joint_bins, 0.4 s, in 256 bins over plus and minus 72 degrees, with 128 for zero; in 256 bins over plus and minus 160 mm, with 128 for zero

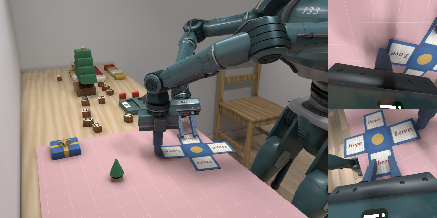R joints 78 40 -111 97 -59 25 -59, 437 -31 22, 3 73 -68, 100 -5 -1, 31. L joints 92 4 -125 58 -68 61 -44, 557 48 21, 1 0 -100, -100 4 -2, 0. Torso joints 409. Base. Camera 723 820 462, -22 -90 -37, -97 23 0

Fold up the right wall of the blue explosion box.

128 128 128 128 128 128 128 71 136 132 129 139 128 130 133 0 128 128 128 128
